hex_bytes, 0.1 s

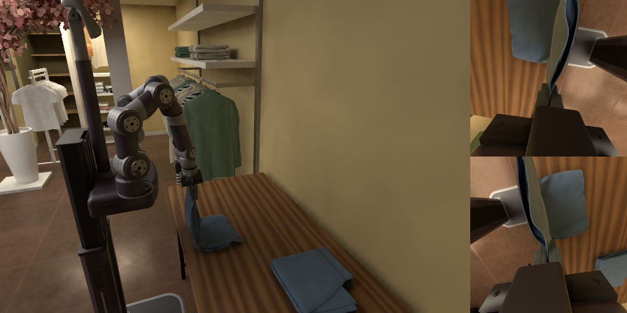R -194 629 1119, 7 100 4, 95 -8 31, 8. L -248 629 1268, 7 100 2, -95 7 -31, 7. Base. Camera 877, 0 36 93, 100 1 0

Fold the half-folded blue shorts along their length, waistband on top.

801807803800800800ECD7FF7F9803800800800EEF800800800
